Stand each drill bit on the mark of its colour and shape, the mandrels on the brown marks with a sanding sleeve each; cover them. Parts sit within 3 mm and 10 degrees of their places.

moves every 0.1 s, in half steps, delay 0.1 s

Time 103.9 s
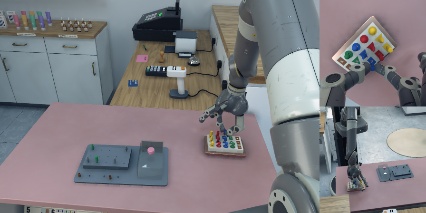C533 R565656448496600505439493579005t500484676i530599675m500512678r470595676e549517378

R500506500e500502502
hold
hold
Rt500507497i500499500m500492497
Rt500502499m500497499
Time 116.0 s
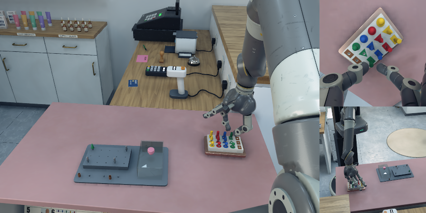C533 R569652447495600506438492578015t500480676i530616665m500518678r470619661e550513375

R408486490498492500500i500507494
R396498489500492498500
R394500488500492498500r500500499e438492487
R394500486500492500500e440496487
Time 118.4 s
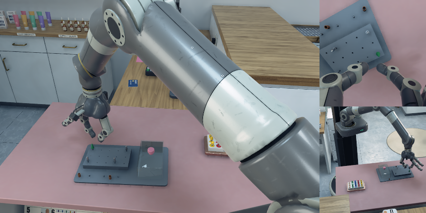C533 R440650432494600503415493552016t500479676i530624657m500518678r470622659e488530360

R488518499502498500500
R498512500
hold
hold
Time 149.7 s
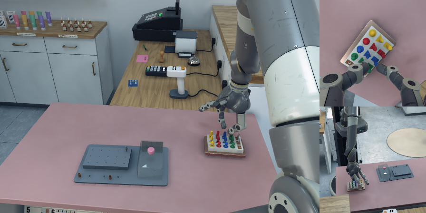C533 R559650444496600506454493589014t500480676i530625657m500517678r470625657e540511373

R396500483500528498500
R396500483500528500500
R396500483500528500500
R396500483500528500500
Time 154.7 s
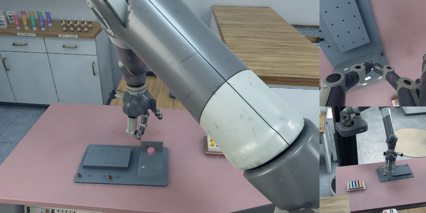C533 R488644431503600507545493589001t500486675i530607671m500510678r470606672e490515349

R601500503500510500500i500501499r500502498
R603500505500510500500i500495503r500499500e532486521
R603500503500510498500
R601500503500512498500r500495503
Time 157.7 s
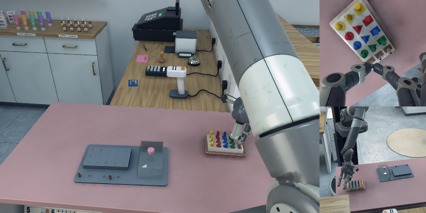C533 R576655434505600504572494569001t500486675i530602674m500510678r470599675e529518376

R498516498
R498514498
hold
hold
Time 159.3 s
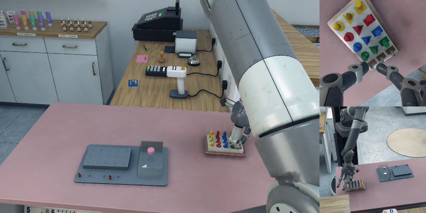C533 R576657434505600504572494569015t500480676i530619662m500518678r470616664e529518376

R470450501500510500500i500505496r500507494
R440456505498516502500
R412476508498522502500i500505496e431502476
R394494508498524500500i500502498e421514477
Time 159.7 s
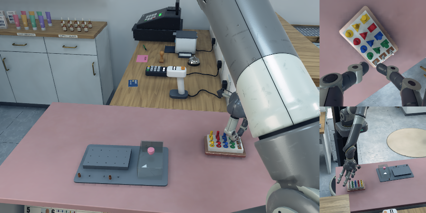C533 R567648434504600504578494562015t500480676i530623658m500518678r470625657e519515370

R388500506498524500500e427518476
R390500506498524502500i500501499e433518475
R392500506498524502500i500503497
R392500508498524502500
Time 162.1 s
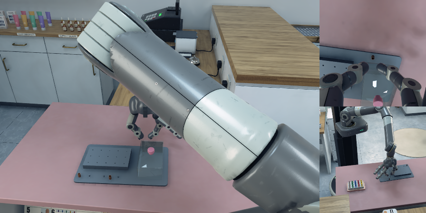C533 R487657440500600499600500504015t500480676i530623659m500518678r470625657e480538355

R500546500
R500534500
R500524498
R500514500
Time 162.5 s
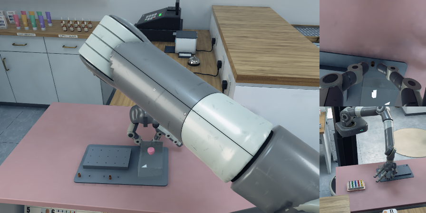C533 R487665440500600500600500504015t500480676i530623659m500518678r470625657e479543357

R500508500
R500504500
R500504500
hold
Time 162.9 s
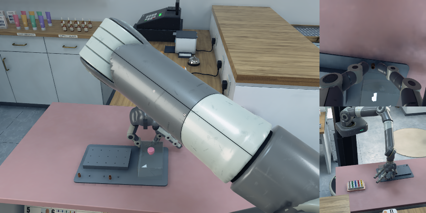C533 R487667440500600500600500504015t500480676i530623659m500518678r470625657e479543357

hold
Rt500504500i500502498m500495500
hold
Rt500504500m500495500
Rt500504500m500495500
R502502500t500504500m500495500
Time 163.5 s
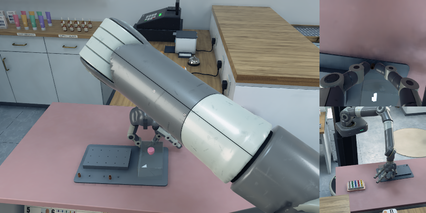C533 R487667440500600500600500504007t500483676i530622660m500513678r470625657e479543357

Rt500501500m500497499r500499501
Rt500503498i500499500m500493496r500494505
Rt500504498i500496504r500493506
R500494500t500505498i500494505m500492497r500492506
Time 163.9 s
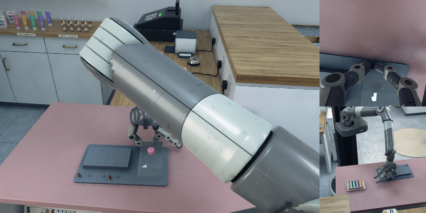C533 R487667440500600500600500504005t500484676i530619662m500512678r470622659e479543357

R502480500i500495504r500492506
R504460500500496500500i500495503r500492506
R510442499500492500500i500496503r500492505
R530434497500488500500r500492505
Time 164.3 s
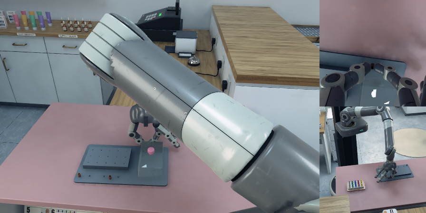C533 R488661440500600500600500506004t500484675i530612667m500512678r470612667e481538356

R558440496498484500500i500496503r500492505e524450497
R584454495498480498500i500499501r500493504
R596472493498480498500
R600486493498480500500
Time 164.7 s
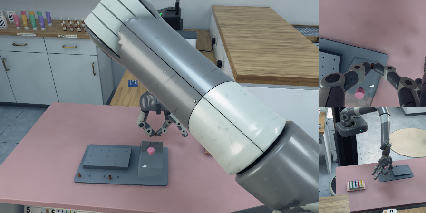C533 R502649439500600500598500519004t500484675i530610669m500512678r470603672e487527356

R602494493500480500500r500498501
R602498493500480500500
R602500491500480500500
R602500493500480498500
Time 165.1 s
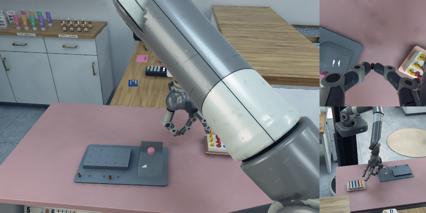C533 R524648437499600500594500534004t500484675i530610669m500512678r470601673e499520362

R602500493500480498500e549488525
R602498493500482500500e553490526
R602500491498482500500
R602500493498480498500
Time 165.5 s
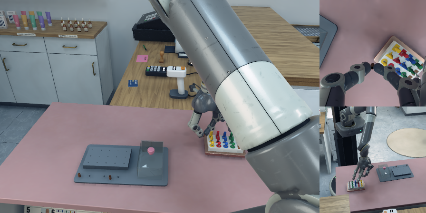C533 R546648435500600500588500548004t500484675i530610669m500512678r470600673e512517368

R600500493500480500500
R598498493500482500500
R592498492500482500500
R582500493500484500500
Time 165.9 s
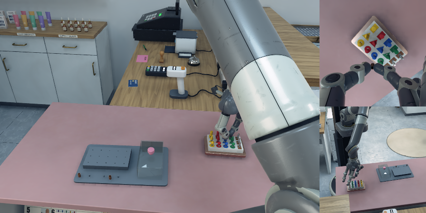C533 R568648433500600500579500561004t500484675i530610669m500512678r470600673e526515373

R570502494500486500500
R558504498500488500500
R546506497500492498500
R532510496502494498500
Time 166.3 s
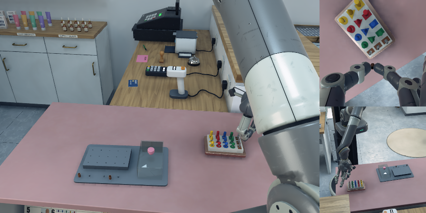C533 R583649432499600500573501569004t500484675i530610669m500512678r470600673e535516375

R518512498
R508508499500500500500
R502504500
hold
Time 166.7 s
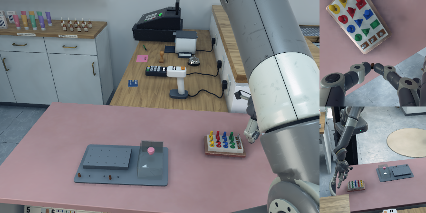C533 R586651432500600500571500570004t500484675i530610669m500512678r470600673e537517376

hold
hold
R490494503
R478490504e479498494
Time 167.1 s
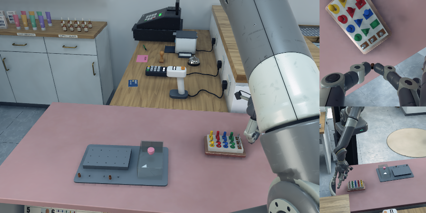C533 R586650432500600500572500570004t500484675i530610669m500512678r470600673e536516376

R464492506
R456500507
R463508508
R472514505
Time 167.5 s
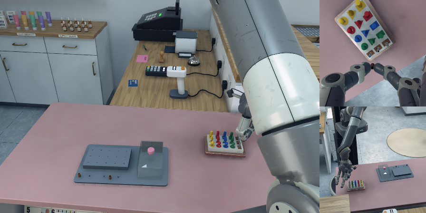C533 R578650434500600500572500570004t500484675i530610669m500512678r470600673e531517375

R486514504
R496510500
R500506500
hold
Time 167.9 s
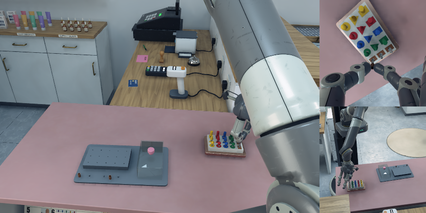C533 R576652434500600500572500570004t500484675i530610669m500512678r470600673e530518376

hold
hold
R500502500
R500504498
R500504498
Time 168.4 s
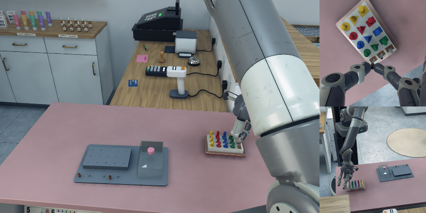C533 R576653434500600500572500570004t500484675i530610669m500512678r470600673e530518376

R500506500
R500506500
R500506500
R500504500
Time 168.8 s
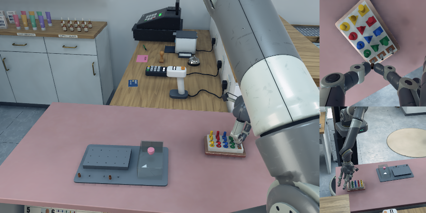C533 R576654434500600500571500570004t500484675i530610669m500512678r470600673e530519376

hold
hold
R500504500
R502510500
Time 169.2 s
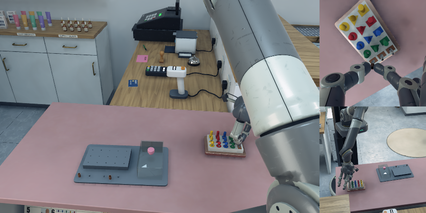C533 R576655434500600500572500570004t500484675i530610669m500512678r470600673e530519377

R502512502
R502510502
hold
hold
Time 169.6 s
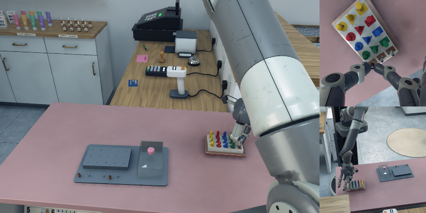C533 R576657434500600500572500570004t500484675i530610669m500512678r470600673e531521378

hold
Rt500503500m500496499
Rt500501500i500501500m500499500
Rt500498500m500501500
Rt500497499m500503499
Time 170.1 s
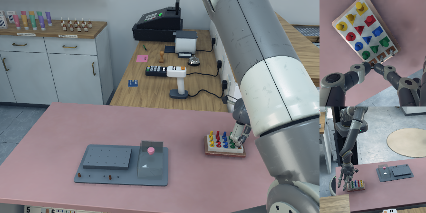C533 R576657434500600500572500570006t500484676i530610669m500513679r470600673e531520378

Rt500496499i500500501m500504499
Rt500497500i500500501m500503500
Rt500499500i500506496m500503500r500510494
Ri500510492r500517490
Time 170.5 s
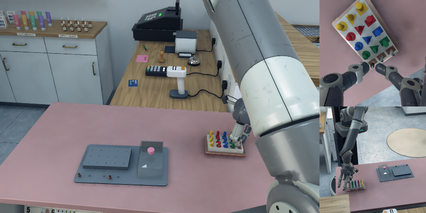C533 R576657434500600500572500570013t500480675i530610669m500516678r470601673e531520378

R500492500i500510492r500519488
R500478500t500499500i500509493r500513490
R490462497500496500500i500506495r500507494
R471450493500490500500r500505496
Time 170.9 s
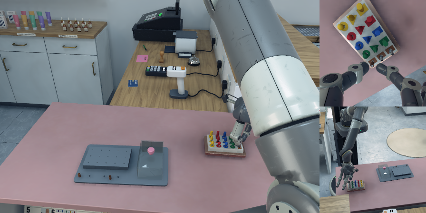C533 R576653434500600500571500570014t500480675i530622659m500517678r470620662e530517375

R444456488500482500500i500501499
R419474481500478500500i500501499
R403490479498478500500i500501499e448478466
R397498479498478500500i500502498
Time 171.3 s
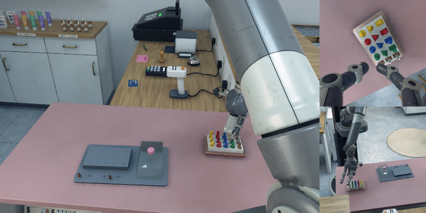C533 R562646431500600501561499579015t500480675i530623659m500518678r470624657e522510367

R395500480500478500500
R397500477500478500500
R399500477498478500500
R399500477498476500500
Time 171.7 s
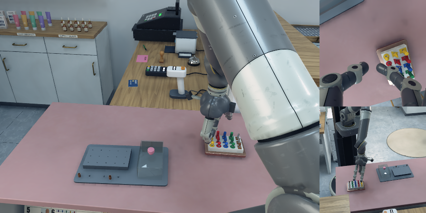C533 R539645426500600501547499588015t500480675i530623659m500518678r470624657e513507360

R397500477500476500500i500503497
R397500479500478500500
R397500479500478500500
R399500479500478500500e458504468
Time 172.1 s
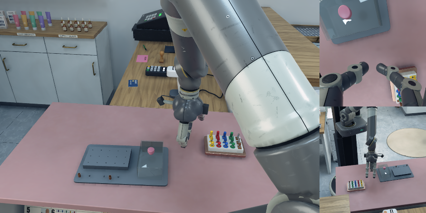C533 R516646421500600500530500595015t500480675i530623659m500518678r470624657e504506352

R399500477500478500500e458506468
R399500477500478500500e465508472
R399500477498476500500e467508474
R397500477498476502500e467510476
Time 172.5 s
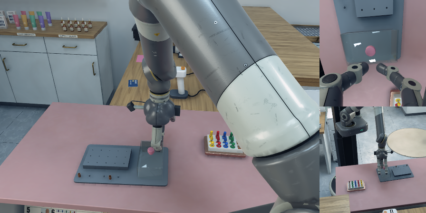C533 R494646417501600500514499599015t500480675i530622659m500518678r470624657e495507346

R399500479500478502500
R399500479500478500500
R397500477500478500500
R397502477500478500500
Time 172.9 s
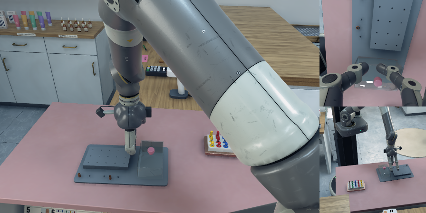C533 R471646412501600500496500600015t500480675i530622659m500518678r470625657e488510341

R399502477500476502500
R399504479500476502500
R403510481500478500500
R407520480500480500500e462540488
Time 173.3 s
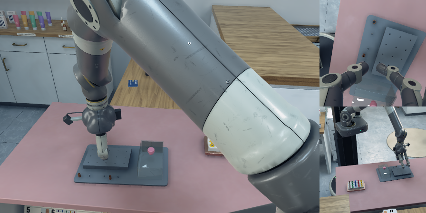C533 R449646407500600500478500598015t500480675i530622659m500518678r470625657e481516338

R422532483500482502500e467542496
R440540487500484502500e474540501
R463542494500486502500
R479542496500490502500
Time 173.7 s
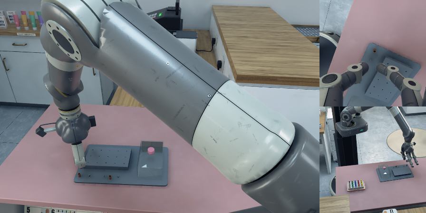C533 R433654404501600500465501594015t500480675i530622659m500518678r470625657e474526338

R492536499500494502500
R498524498
R500514500
hold
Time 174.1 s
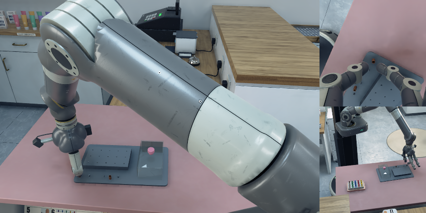C533 R431661403500600499462501592015t500480675i530622659m500518678r470625657e473530339

hold
hold
R502508500
R502516502502500500500
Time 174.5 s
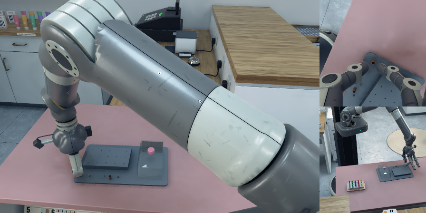C533 R431662403500600500462500592015t500480675i530622659m500518678r470625657e473530340

R500522502
R500522500
R500516500
R500510500
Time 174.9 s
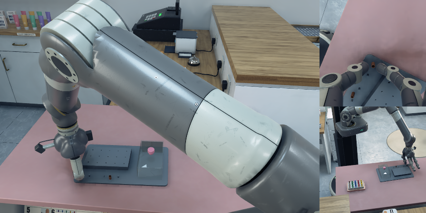C533 R431666404500600500462500592015t500480675i530622659m500518678r470625657e472533340

R500506500
hold
R500502500
Rt500500501
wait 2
Rt500504500i500502498m500496500
Rt500505500
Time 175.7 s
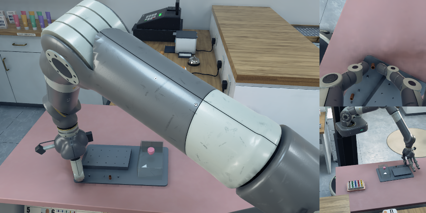C533 R431667403500600500462500592014t500480676i530622659m500517678r470625657e472533341

Rt500505500m500496500
Rt500505500m500496500
Rt500505500m500496500
Rt500501499m500498499
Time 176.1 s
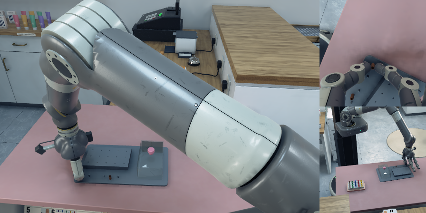C533 R431667403500600500462500592006t500485676i530621660m500514678r470625657e472533341

Rt500503498i500500499m500493497r500496503
Rt500504498i500496503r500493506
R502494500t500505498i500494505m500493497r500493506
R502480500i500496503r500492506
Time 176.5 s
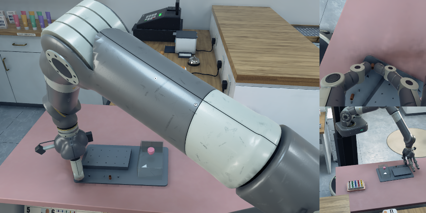C533 R431666403500600500462500592005t500485675i530614666m500513678r470619662e472533340

R508458503500498500500i500498501r500492506
R521438506i500498501r500492506
R544434513500496500500i500496503r500492505
R569440521500494500500i500494504
